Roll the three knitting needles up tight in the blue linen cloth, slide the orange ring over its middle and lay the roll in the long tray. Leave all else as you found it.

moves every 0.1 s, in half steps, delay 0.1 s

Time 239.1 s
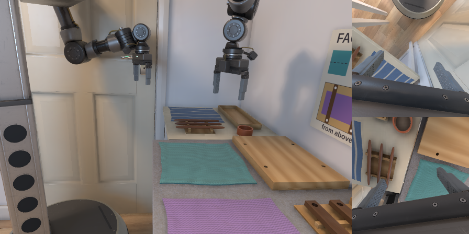C517 R549541453500600500557500418110e527447403 L463543519500600500443500582110e390513526

hold
B496500503
B485500512
R497498499 B470499523
R493494499 L492496497 B457499533
B448498539
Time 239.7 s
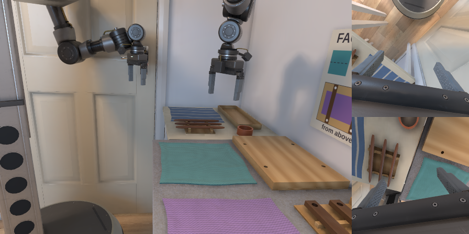C517 R541542457499600500562500421110e521447405 L451544517499600500438500579110e377513520

B442498544
L498500501 B440497546
B445498542
B454498534
B465499525
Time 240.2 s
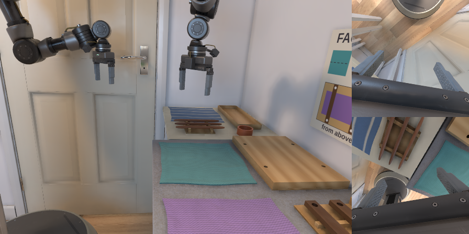C517 R516540462500600500573500432110e505447409 L418543508500600500427500568110e345513499

L505502502 B479499515
R505504502 L505502502
R505504502 B500500495
B501500488
B501500481
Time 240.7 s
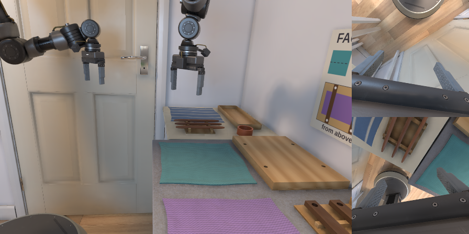C517 R513541461500600500574500433110e502447406 L414544505500600500426500567110e341513495

B500500475
B500500468
R499500498 L499500498 B500500461
R502502499 B500500455
B500500449
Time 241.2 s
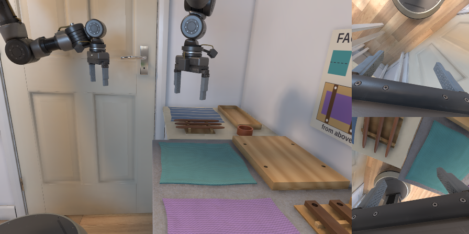C517 R515541439500600500565500424110e498447387 L423543496500600500435500576110e349513496

B500500444
R498498496 L499498498 B500500439
B500500434
B500500429
L501500497 B500500427
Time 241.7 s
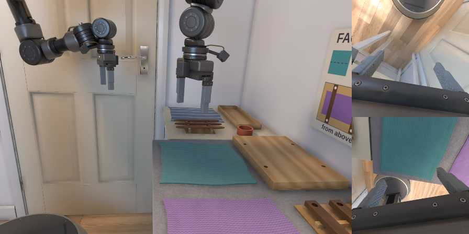C517 R512541400500600500545500411110e483447354 L436543477500600500455500589110e364513494

B500500423
B500500420
R497498499 B500500417
B500500417
B500500416
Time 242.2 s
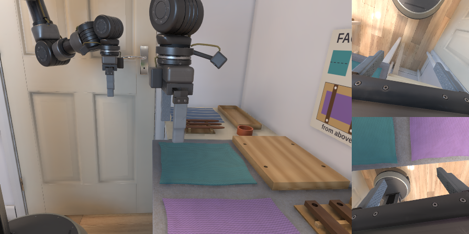C517 R495541354500600500517500401110e454447317 L446543449500600500483500599110e383513487

R500500500 B500499415
B500499414
B499499416
B499499417
B500499418
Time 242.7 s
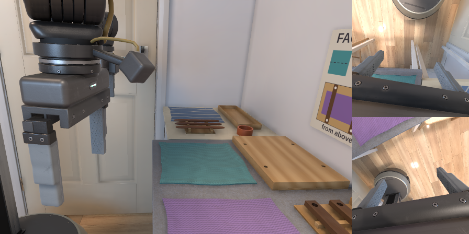C517 R464541312500600500485500401110e413447291 L447543419500600500515500599110e398513475

B500499419
B500499423
L501500502 B500499426
B500499431
B499499437
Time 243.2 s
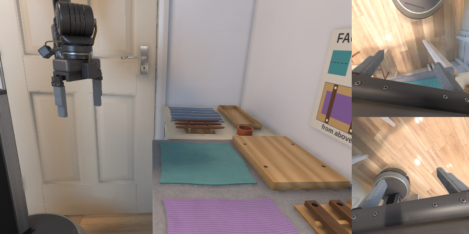C517 R426541285500600500458500409110e371447279 L439543392500600500542500591110e409513460

B499499440
R502498504 B500499445
B500499450
B500499457
B499499463
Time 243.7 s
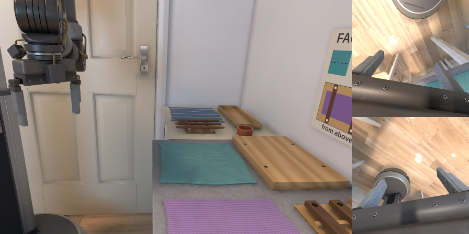C517 R396541274500600500441500419110e341447278 L430543376500600500559500581110e413513448

L501500502 B499499470
B500499476
R503500501 B500499483
R504500500 L504500503 B500499490
B500499498
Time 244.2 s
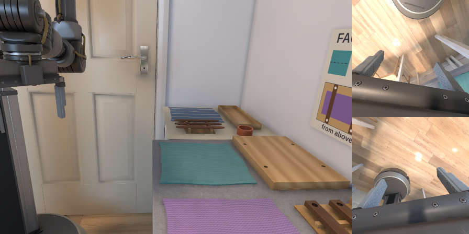C517 R383541271500600500434500424110e329447280 L425543370500600500566500576110e414513443

B503499507
L500500500 B508499518
B515500531
R506502499 L504502498 B520500544
L506502499 B525501556
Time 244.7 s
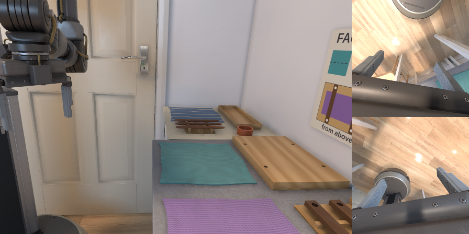C517 R397541270501600500439500421110e343447275 L433543371500600500561500579110e418513443

R507502501 B529501566
R505500502 L504500503 B533502574
L502500504 B536503581
B539504586
R504500503 B541504588
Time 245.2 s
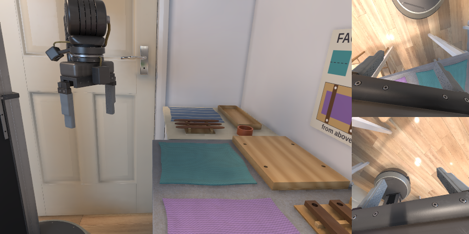C517 R450541276500600500461500408110e396447268 L460543383500600500539500592110e428513449

B541504587
B541505586
B541505584
B540504580
B536504572
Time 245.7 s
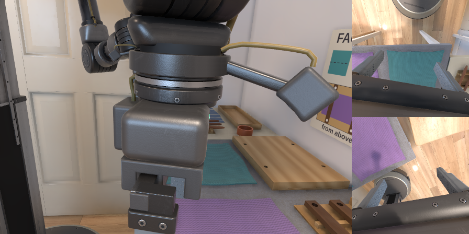C517 R512541301500600500490500400110e462447277 L488543406500600500510500600110e437513459

R497498499 B534504566
B531504559
R497498499 B525503547
B520503536
R494498496 B516502527
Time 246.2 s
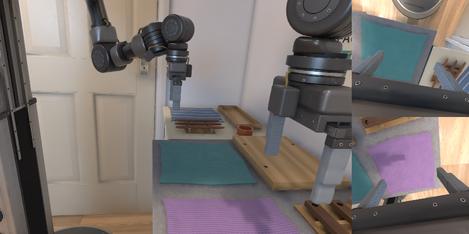C517 R548541329500600500511500401110e504447295 L503544427500600500489500599110e441514468

L496498497 B510502517
R496500496 L498498496 B504502507
R496498497 L498498496
hold
hold
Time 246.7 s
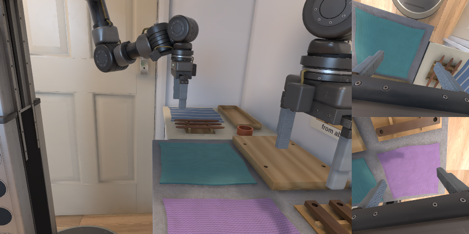C517 R552541332500600500514500401110e510447298 L505543429500600500486500599110e443513469

hold
hold
hold
hold
hold
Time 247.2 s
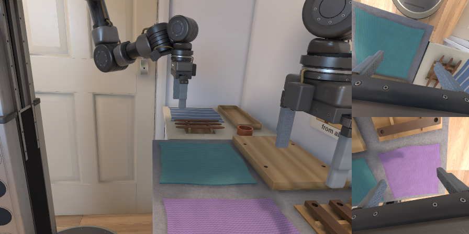C517 R552541333500600500514500401110e510447298 L505543430500600500486500599110e443513469

L509514540500500500489 B500500500
L519528580500502500477
L523534596
L522532594500502500474
L522532594500502500500
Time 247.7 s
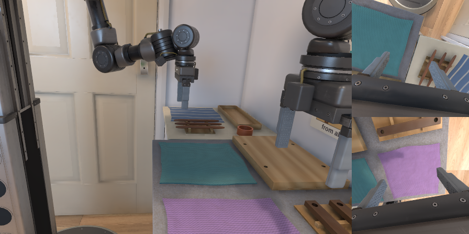C517 R552541333500600500514500401110e510447298 L510550448500600500487500599075e439515475

L523532591500502500489
L523532591502502499500
L524532593502502499489
L523532596
L523532596501502497489
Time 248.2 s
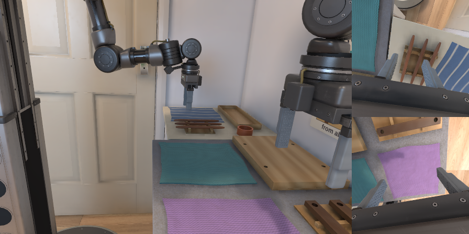C517 R552541333500600500514500401110e510447298 L516559473499600500489500599053e439515480

L524530593502504499500
L523528587
L513518554
L504506518
hold
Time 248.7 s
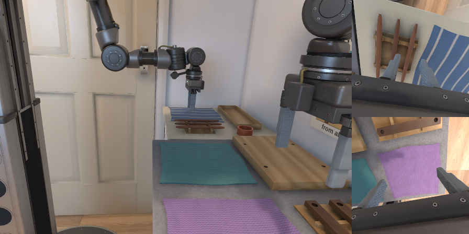C517 R553541333500600500514500401110e510447298 L520565490500600500490500600042e443514483

hold
hold
L525532501499500498491
L546562502499502498490
L538566501
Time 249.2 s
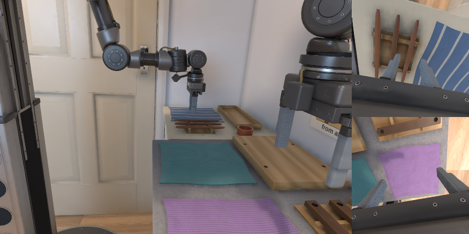C517 R552541333500600500514500401110e510447298 L526573490500600500491500600032e447513483

L522556500500500500500
L508532498
L502510499
hold
L498500501500500500468
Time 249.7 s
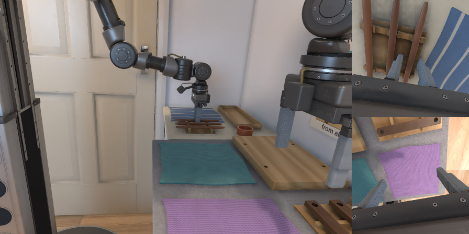C517 R552541333500600500514500401110e510447298 L528579490500600500491500600032e451511483

hold
hold
hold
hold
hold
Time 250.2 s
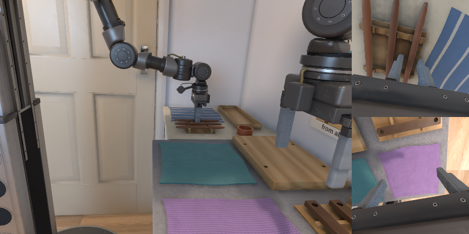C517 R552541333500600500514500401110e510447298 L528579490500600500491500600015e451511483

hold
hold
hold
hold
L500474500
L501454506
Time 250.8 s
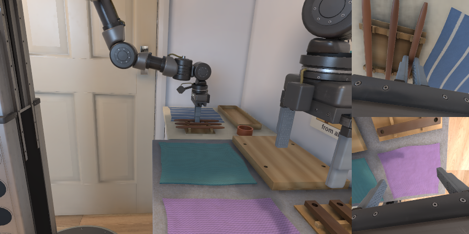C517 R552541333500600500514500401110e510447298 L528577490500600500491500600010e451512483

L503464538
L505490573500502500500
L506502593
L504504594500504500500
L504502594
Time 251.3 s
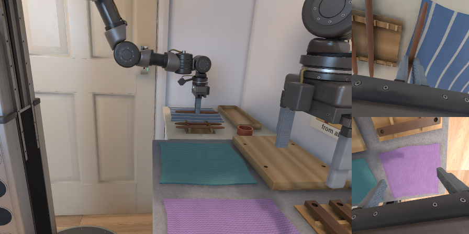C517 R552541333500600500514500401110e510447298 L529573508500600500493500600010e454510490

L505504587500502500500
L503516570
L502532550
L501542529502502499500
L501540511
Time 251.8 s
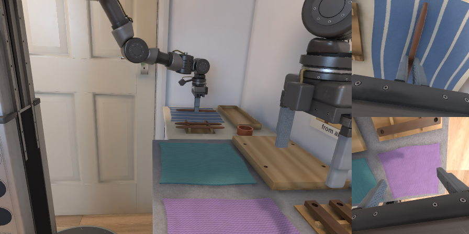C517 R552541333500600500514500401110e510447298 L530580525500600500494500600010e459506498

L500524500
L500506500
hold
hold
L500500500500500500510
L500500500500500500505
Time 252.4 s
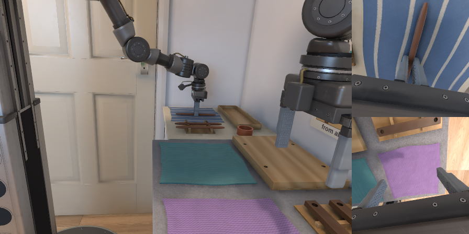C517 R552541333500600500514500401110e510447298 L530582525500600500495500600010e460506499

hold
hold
L500496500
L500476500
L498456492500500500506
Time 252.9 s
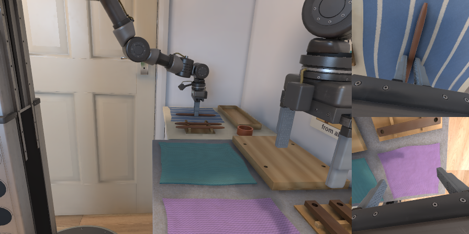C517 R552541333500600500514500401110e510447298 L530581525500600500495500600015e459506498

L496458455500498500500
L493474414498498501512
L493482394498498501500
L492482393500498500506
L492482393501498502500
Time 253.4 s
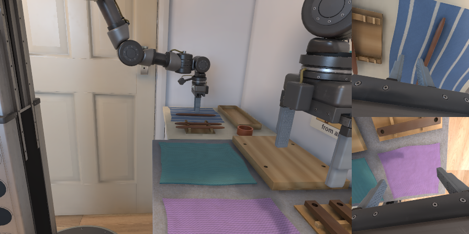C517 R552541333500600500514500401110e510447298 L529572507500600500493500600033e452511488

L493484394501496502506
L493484394
L492484402498498501500
L494488438
L497496477
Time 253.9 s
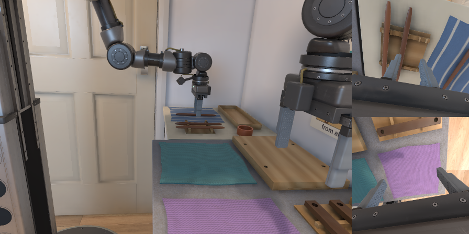C517 R552541333500600500514500401110e510447298 L526568480500600500491500600039e449512481

hold
hold
L501500502
hold
L504512500499500498492
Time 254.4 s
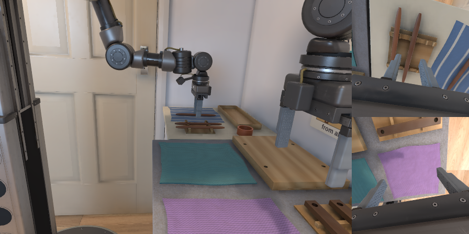C517 R552541333500600500514500401110e510447298 L526568480499600500491500600039e449512480

L513536500
L514550502
L510546502
L504532500502500499500
L500514500
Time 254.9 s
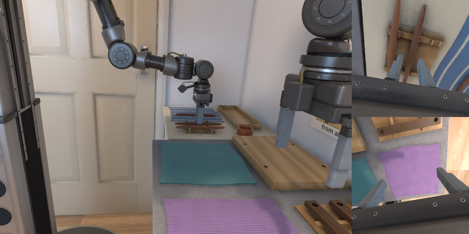C517 R552541333500600500514500401110e510447298 L529578480500600499491501600031e452511480

hold
hold
L500500500500500500468
hold
hold
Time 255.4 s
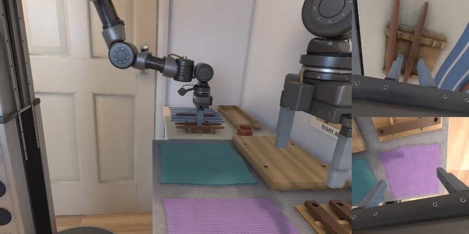C517 R552541333500600500514500401110e510447298 L529579480500600500491500600031e452511480

hold
hold
hold
hold
hold
L500474500
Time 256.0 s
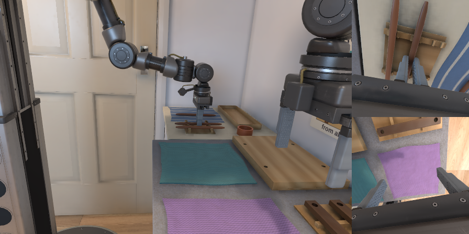C517 R552541333500600500514500401110e510447298 L529579480500600500491500600010e452511480

L499454507
L501464542
L502490581498502501500
L505502600498504501500
L503504601
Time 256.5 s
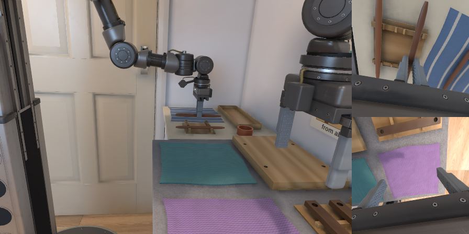C517 R552541333500600500514500401110e510447298 L529572494500600499492501600010e453511484

L502502599502502499500
L503504597502502499500
L501516584
L502528564500502500500
L501540538
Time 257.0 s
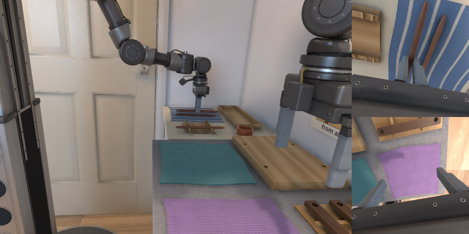C517 R552541333500600500514500401110e510447298 L530576517500600500494500600010e457508494

L501542515
L499528503
hold
hold
hold
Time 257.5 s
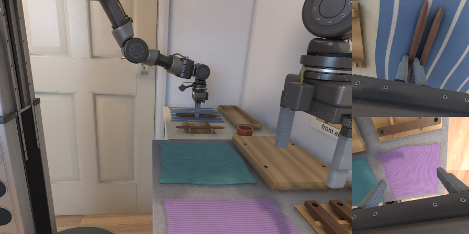C517 R552541333500600500514500401110e510447298 L530582519500600500494500600010e459507496

L500500500500500500510
L500500500500500500505
hold
hold
L499496498
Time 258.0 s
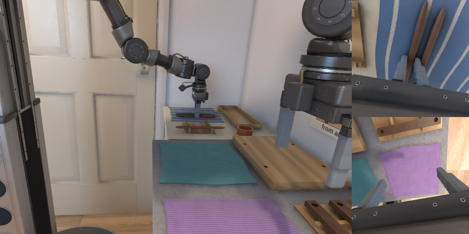C517 R552541333500600500514500401110e510447298 L530582519500600500494500600015e459507496

L500474500
L499456494500500500505
L497460462
L495476427500500500510
L496484406500498500500
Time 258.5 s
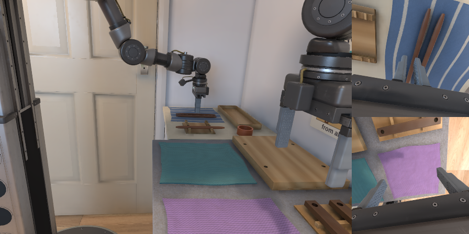C517 R552541333500600500514500401110e510447298 L530574511501600500494500600015e455509491

L496486406501498502515
L494486407
L495486409500498500516
L494486407
L494486407498498501505
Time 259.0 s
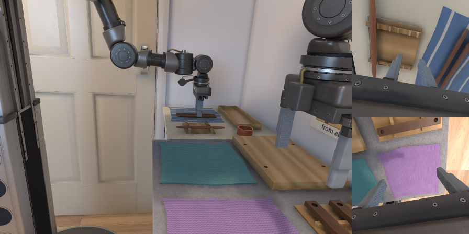C517 R552541333500600500514500401110e510447298 L528570486500600500492500600035e451512482

L495486409
L495488413
L497492448500498500500
L497498481
hold
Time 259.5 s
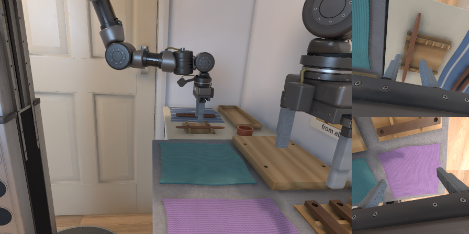C517 R552541333500600500514500401110e510447298 L527568469500600500491500600040e450512477

hold
hold
hold
L509524500500502500492
L518546500
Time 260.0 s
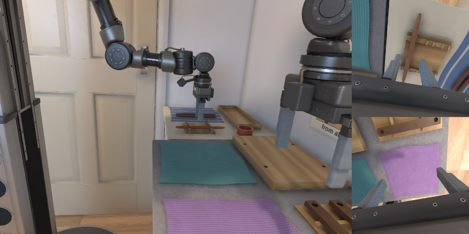C517 R552541333500600500514500401110e510447298 L528570469500600500491500600040e451511477

L516550501
L507540501
L500524500
hold
hold
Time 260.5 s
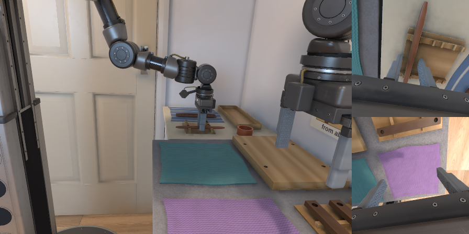C517 R552541333500600500514500401110e510447298 L530579469500600500492500600032e454510476

L501498502500498500468
L501500502
L500500500500500500500
hold
hold
hold
